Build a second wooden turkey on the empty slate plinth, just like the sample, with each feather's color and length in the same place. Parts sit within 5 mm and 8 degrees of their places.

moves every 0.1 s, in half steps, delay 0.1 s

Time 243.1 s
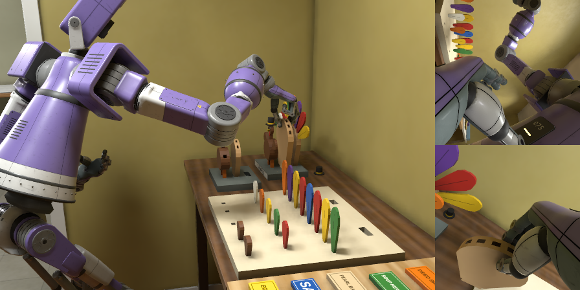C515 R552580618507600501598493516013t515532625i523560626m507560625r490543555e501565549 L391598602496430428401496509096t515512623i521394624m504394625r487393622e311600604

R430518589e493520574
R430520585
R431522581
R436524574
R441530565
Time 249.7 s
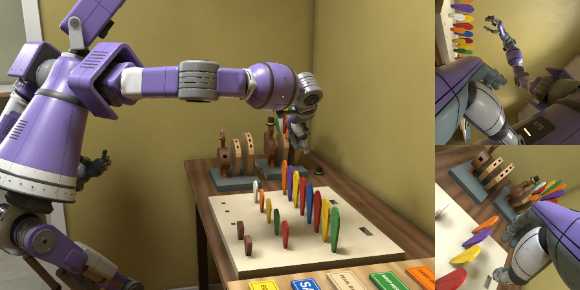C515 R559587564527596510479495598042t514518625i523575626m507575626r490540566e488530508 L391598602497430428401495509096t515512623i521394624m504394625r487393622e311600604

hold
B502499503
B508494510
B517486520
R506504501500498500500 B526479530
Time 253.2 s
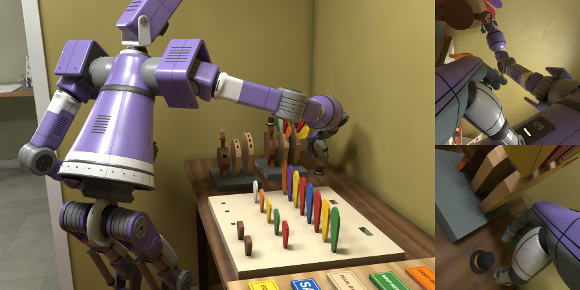C515 R596627664522596518448496585042t514518625i523575626m507575626r490540566e552559585 L428598620520430431403495477096t515512623i521394624m504394625r487393622e352600597

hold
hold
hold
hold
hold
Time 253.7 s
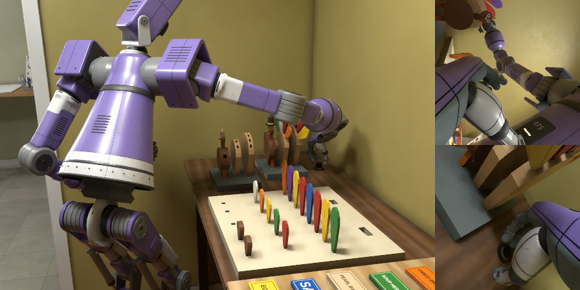C515 R596629665522596518448496585042t514518625i523575626m507575626r490540566e552561587 L428598620520430431403495477096t515512623i521394624m504394625r487393622e352600597

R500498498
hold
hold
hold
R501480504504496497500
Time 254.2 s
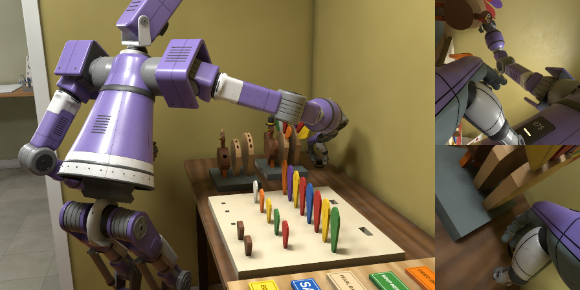C515 R596629664522596518448496585042t514518625i523575626m507575626r490540566e552561587 L428598620520430431403496477096t515512623i521394624m504394625r487393622e352600597

R503456508509492493500
R506428513514488488500e509466480
R507406517518484483500
R507396519520482483500
R509390519522480483500
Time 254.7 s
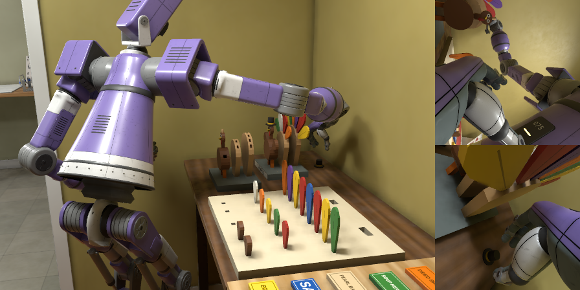C515 R597612668529590531439492579042t514518625i523575626m507575626r490540566e553555583 L428598620519430431403496477096t515512623i521394624m504394625r487393622e352600597

R509394519522480483500
R507400519520482483500
R506422515516486485500
R506448511511490490500
R503472506
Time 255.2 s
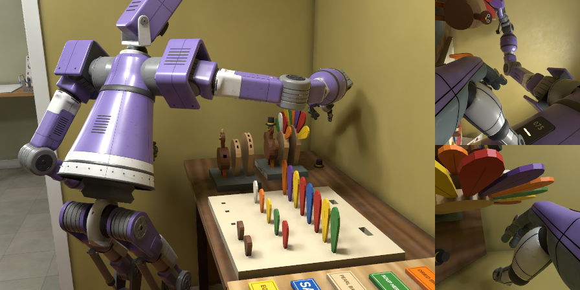C515 R599587673536579550427490567042t514518625i523575626m507575626r490540566e554549580 L428598620519430431403496477096t515512623i521394624m504394625r487393622e352600597

R500492502502498500500
R500500500
hold
hold
R497500505 B500500499
R493500509 B500499497
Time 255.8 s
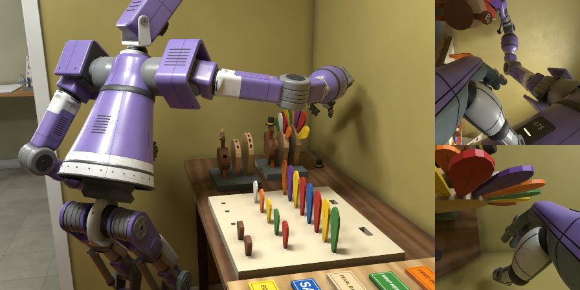C515 R600584674535578552425490566042t514518625i523575626m507575626r490540566e554549581 L428598620519430431403495477096t515512623i521394624m504394625r487393622e352600597

R490500516500498500500 B500499494
R489500520500496500500 B500498491
R483502525500494500500 B501498489
R478502532500494500500 B501497487
R475500538500494500500 B501496486
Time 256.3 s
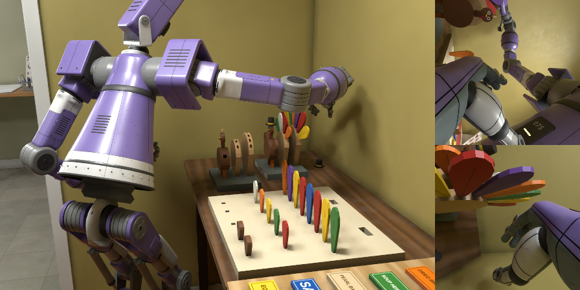C515 R599585674535578552425490566042t514518625i523575626m507575626r490540566e555550580 L430598620517430430402496480096t515512623i521394624m504394625r487393622e353600598

R472500541500494500500e502504524 B501496484
R470500543502494500500e502504524 B501496481
R467500547502492500500e503508532 B501495480
R463500552500490500500 B501495479
R466500554500490500500 B502495478
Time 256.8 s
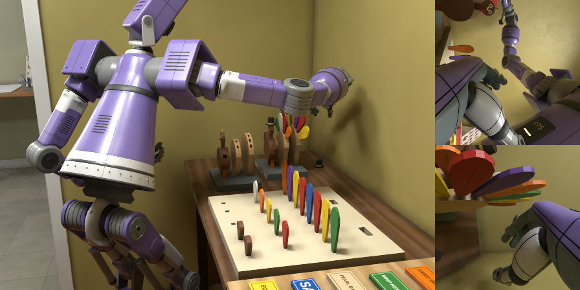C515 R599585674535577553425490566042t514518625i523575626m507575626r490540566e556552578 L434598619513430429401496487096t515512623i521394624m504394625r487393622e355600603

R464500556500492500500 B502495477
R460500559500492500500 B502494476
R458500559500490500500 B501494476
R460500555500490500500 B501494476
R462498556500490500500 B501494476
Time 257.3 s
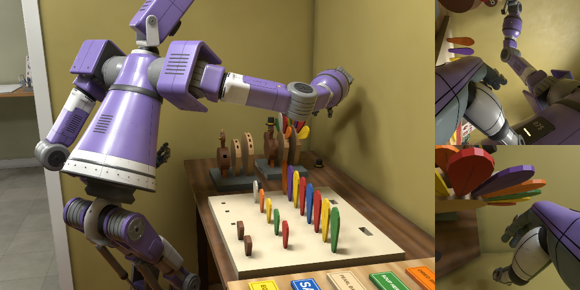C515 R599585674535578552425490566042t514518625i523575626m507575626r490540566e558556578 L439598618507430428400496495096t515512623i521394624m504394625r487393622e360600608

R462500556500490500500 B501494477
R462500556500490500500e497500537 B502495477
R463500552500492500500 B502495478
R465498550500492500500 B501495479
R467502547500492500500 B501495480
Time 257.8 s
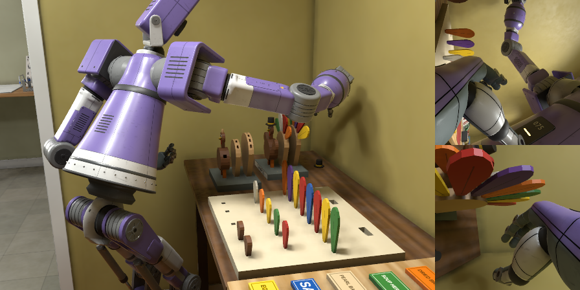C515 R599584674536578552425490566042t514518625i523575626m507575626r490540566e560556577 L444598616500430428400496504096t515512623i521394624m504394625r487393622e364600614

R470500543500492500500 B501496481
R474500540500494500500 B501496483
R477500536500494500500 B501497486
R480500527 B501497488
R483500525500496500500 B501497490
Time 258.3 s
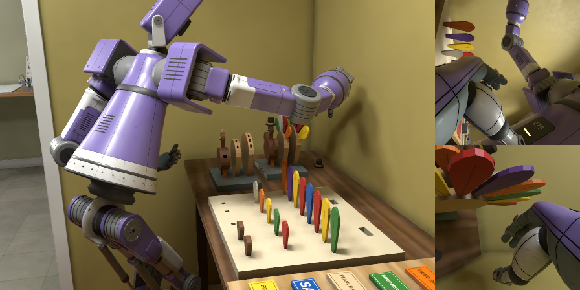C515 R599585674535578552425490566042t514518625i523575626m507575626r490540566e560558576 L448598615496430428401496510096t515512623i521394624m504394625r487393622e368600617

R487500518 B500498492
R492500513500498500500 B500499495
R495500507 B500499497
hold
hold
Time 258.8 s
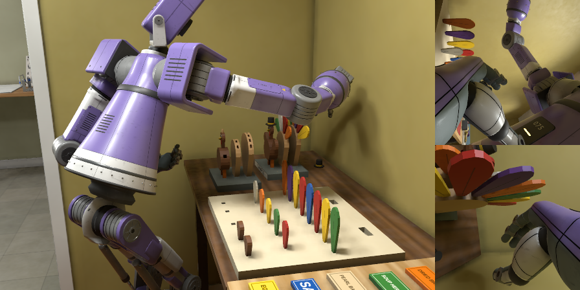C515 R599584674536578552426490566042t514518625i523575626m507575626r490540566e561558576 L449598614494430428401496512096t515512623i521394624m504394625r487393622e370600618

hold
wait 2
R500500500e507478493
Re510464488
Re510460488
Re507464493
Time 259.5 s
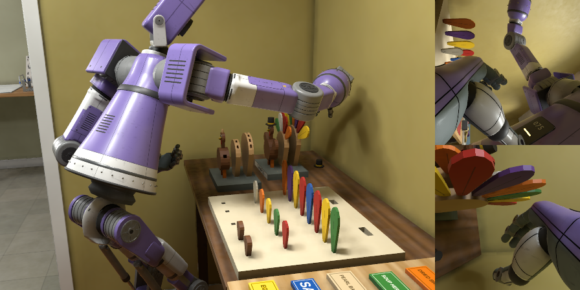C515 R600584674536578552426490566042t514518625i523575626m507575626r490540566e562554575 L449598614495430428401495512096t515512623i521394624m504394625r487393622e370600618

Re505466493
Re506464497
Re504466497
Re504464499
Re502466502
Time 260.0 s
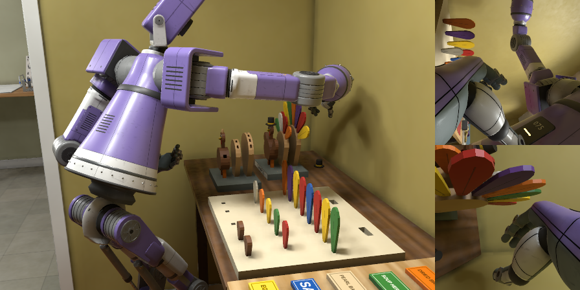C515 R600585674536578552426490566042t514518625i523575626m507575626r490540566e563545573 L449598614495430428401495512096t515512623i521394624m504394625r487393622e370600618

Re503466506
Re501466506
Re501470508
hold
hold
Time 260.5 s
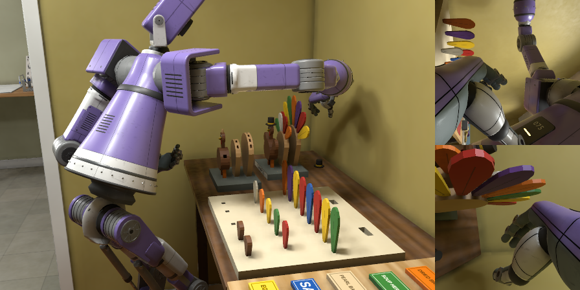C515 R600584674536578552426490566042t514518625i523575626m507575626r490540566e563536574 L449598614494430428401496512096t515512623i521394624m504394625r487393622e370600618

hold
R500502500 L500502500
R500512500e501530496 L500508500e499506504
R500528500e503566493 L500520500e497516507
R500542498498500502500e503588493 L500534498e495528509
R500548500e501594496 L500546498498500500500e497536509
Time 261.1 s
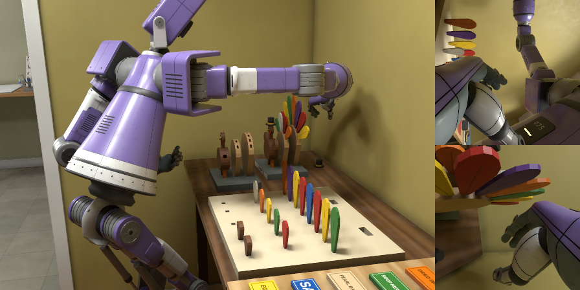C515 R599588674536578552426490566042t514518625i523575626m507575626r490540566e564542573 L449600614495430428401495512096t515512623i521394624m504394625r487393622e369602619

R500552500e500592498 L498552500e501540508
R500546500e500578498 L500546500e501538508
R500538500e500566500 L500540500e499536506
R500538500e500564500 L500540500e499536506
R500536502e500560502 L500538500e499536504
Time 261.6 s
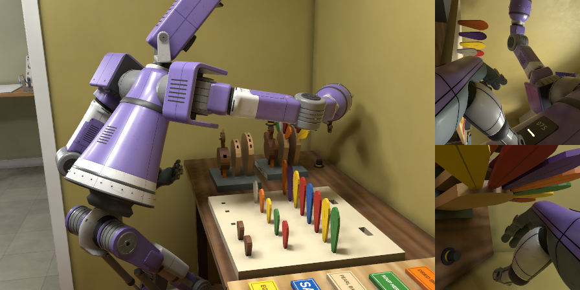C515 R599600673535578551426490566042t514518625i523575626m507575626r490540566e564564573 L449613614495430429401495512096t515512623i521394624m504394625r487393622e369612621

R500540502e498564502 L500540500e501538504
R500540500e498564502 L500542500e501538504
R500542500e498566502 L500542500e501538506
R500538502e499562504 L500540502e499536506
R500540500e497566505 L500542502e501538506
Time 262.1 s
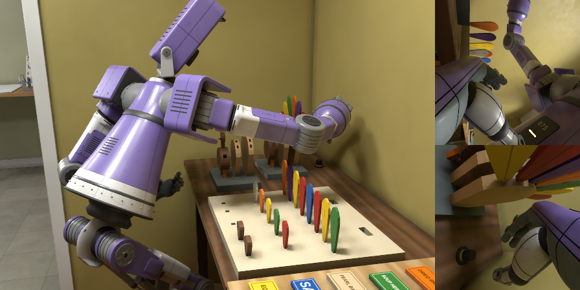C515 R599611674535578552426490566042t514518625i523575626m507575626r490540566e564581574 L449624614495430429401495512096t515512623i521394624m504394625r487393622e370622623

R500538500e497570507 L502542500502500500500e501538506
R500532500500500498500e497566507 L502534500e497536507
R500518500e495552509 L500522500e495524507
R500504500 L502502500e502500498
Le503502495
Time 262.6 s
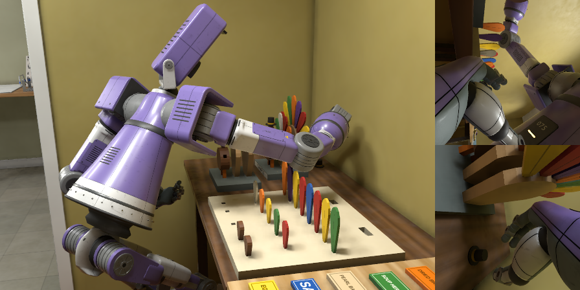C515 R599618674535578552426490566042t514518625i523575626m507575626r490540566e563594575 L449631614494431428401496512096t515512623i521394624m504394625r487393622e369629624

hold
hold
hold
R502500500
R500500500e503490495
Re505484493
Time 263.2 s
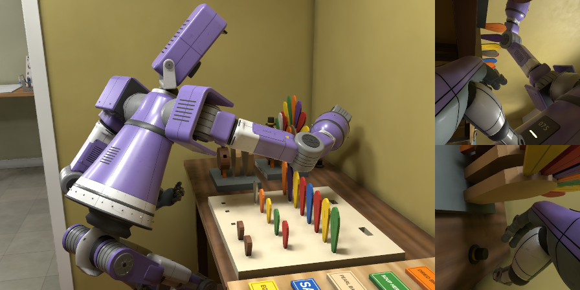C515 R600618673536578551426491566042t514518625i523575626m507575626r490540566e563594575 L449632614495430428401496512096t515512623i521394624m504394625r487393622e370629624

hold
R500500500e503490495
hold
hold
hold
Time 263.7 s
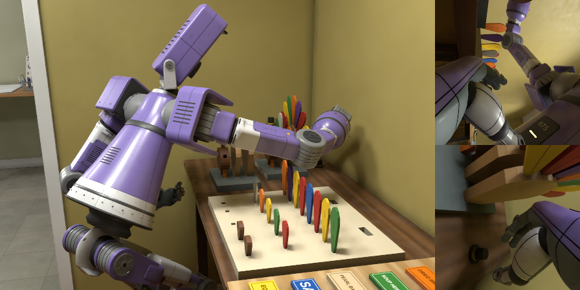C515 R600618673536578551426490566042t514518625i523575626m507575626r490540566e564591573 L449632614495430428401496512096t515512623i521394624m504394625r487393622e370629624

hold
hold
Re504490497
Re507474493
Re509464491
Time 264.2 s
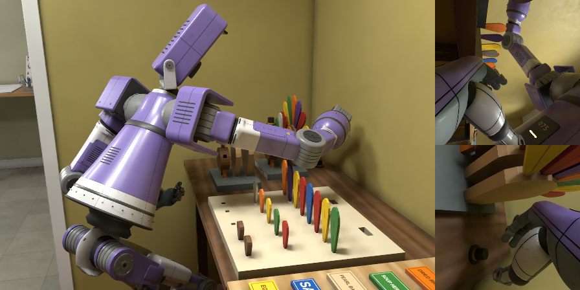C515 R600618673536578551426490566042t514518625i523575626m507575626r490540566e564590573 L449632614495430428401495512096t515512623i521394624m504394625r487393622e370629624

Re509462491
Re507464493
Re505464495
Re506462499
Re504462497
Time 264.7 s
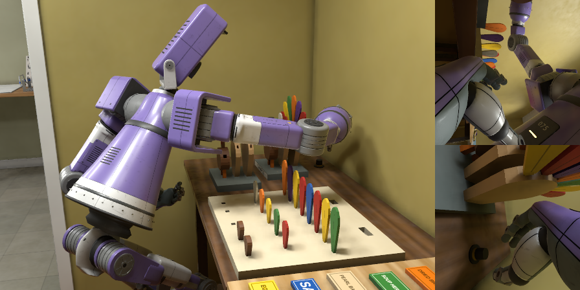C515 R600618673536578551426490566042t514518625i523575626m507575626r490540566e566580571 L449632614495430428401495512096t515512623i521394624m504394625r487393622e370629624

Re504466501
Re502468502
Re500466502
Re501468504
hold
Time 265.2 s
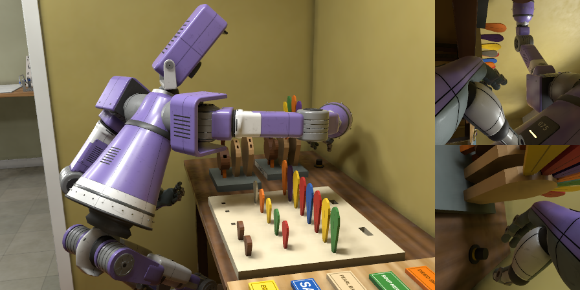C515 R600618673536578551426490566042t514518625i523575626m507575626r490540566e567571571 L449632614495430428401495512096t515512623i521394624m504394625r487393622e370629624

hold
hold
hold
R501504506502498498500
R503514522503496495500
R506530538507492493500
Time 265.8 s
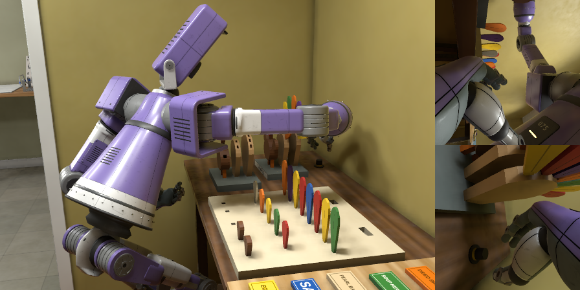C515 R600618674536578552425491566042t514518625i523575626m507575626r490540566e567569572 L449632614495430428401495512096t515512623i521394624m504394625r487393622e370629624

R505544548511490492500
R502548542511492492500e494556543
R500542530507496495500e492550529
R500526514504498497500e494528515
hold
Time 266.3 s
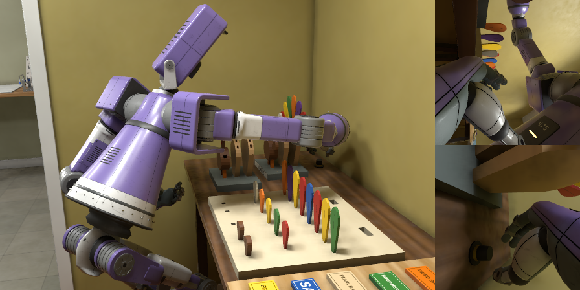C515 R601628684536571560421490560042t514518625i523575626m507575626r490540566e566580582 L449632614495430428401495512096t515512623i521394624m504394625r487393622e370629624

hold
hold
R499508504
R499516508
R498518510502500502500
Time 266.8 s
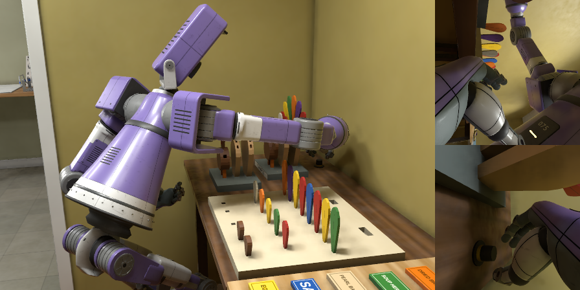C515 R601630685537571560420490560042t514518625i523575626m507575626r490540566e566582583 L449632614495430428401495512096t515512623i521394624m504394625r487393622e370629624

R497516509e495520509
R499510504e497516505
hold
hold
hold
R500508500
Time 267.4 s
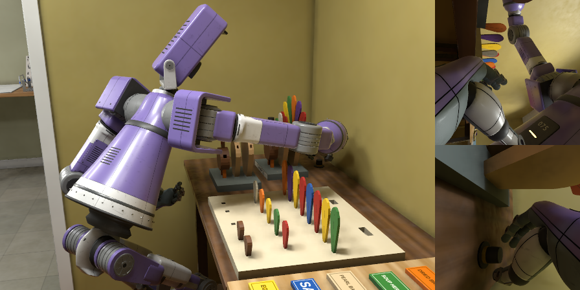C515 R600633686536571561420489560042t514518625i523575626m507575626r490540566e565585585 L449632614495430428401495512096t515512623i521394624m504394625r487393622e370629624

R500518500t501506500i500495500m500496500
R500522502t501508500i500493500m500494500
R500518502i500493500m500494500
R500512500t500506499i500493499m500494499
Rt500506500i500493500m500494500
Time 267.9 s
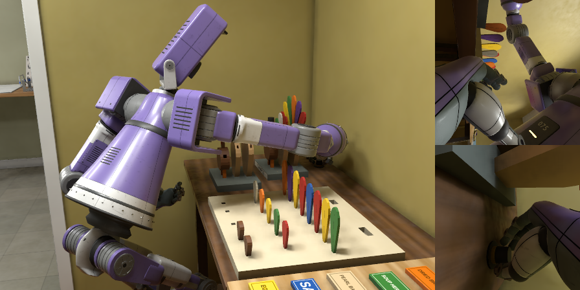C515 R600637687536571561420489560028t515526625i523568626m506569626r490540566e564587586 L449632614495430428401495512096t515512623i521394624m504394625r487393622e370629624

Ri500494500m500495500
Rt500499500i500499500m500495500
Rt500503499i500497499m500499499
Rt501509498i500495499m500498499r500500499
Rt501514496i499494498m500497498r500500497
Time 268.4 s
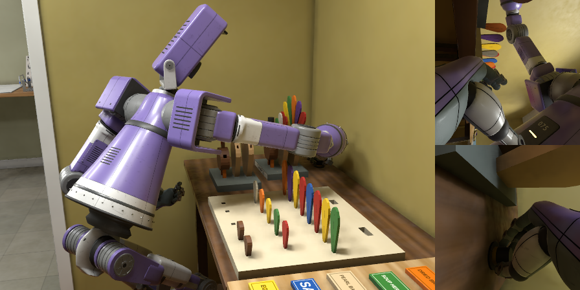C515 R600637687536571561420489560022t515527625i524564626m507564625r490540566e564588586 L449632614495430428401495512096t515512623i521394624m504394625r487393622e370629624

Rt501512497
R500496500t501512497i499493498m499495498r500500497
R500480498r500500497
R501458492
R502436473500502498500t502511497r500500497
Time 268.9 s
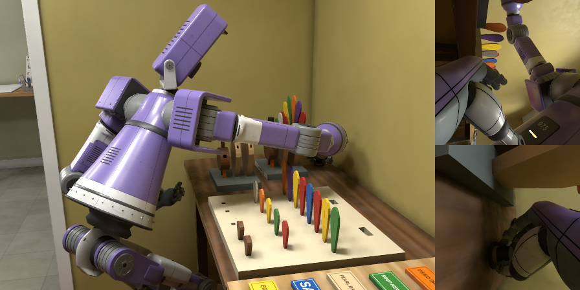C515 R600635686536571561420489560019t515529624i524564626m506564625r490540561e564587585 L449632614495430428401495512096t515512623i521394624m504394625r487393622e370629624

R504424449e515452435
R507430422500502500500r500501497
R510444405
R511454395498502502500
R511456397500502500500r500501498
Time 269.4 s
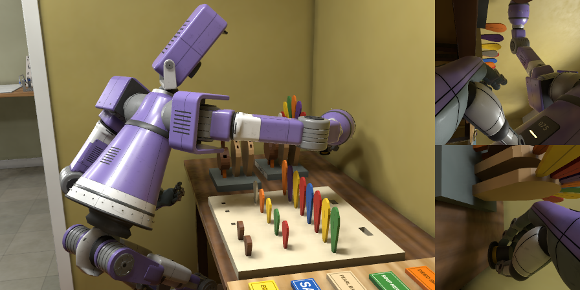C515 R602618668538570560422490561019t515529624i524564626m506563625r490541558e567577567 L449632614495430428401495512096t515512623i521394624m504394625r487393622e370629624

R511456397500502500500
R513454395500502500500
R512456403500502502500
R512460405500502502500
R507470426500502500500
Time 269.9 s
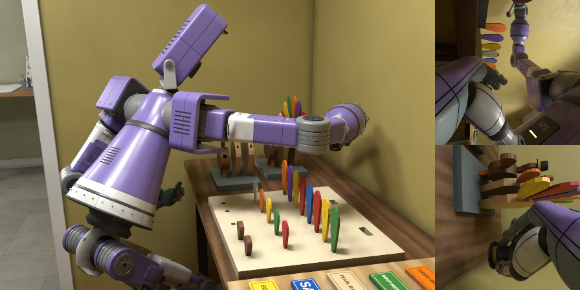C515 R605606641539570559423489563019t515529624i524564626m506563625r490542556e562572544 L449632614495430428401495512096t515512623i521394624m504394625r487393622e370629624

R506478448
R502488475
L500500500
hold
hold
Ri498492498r500501500
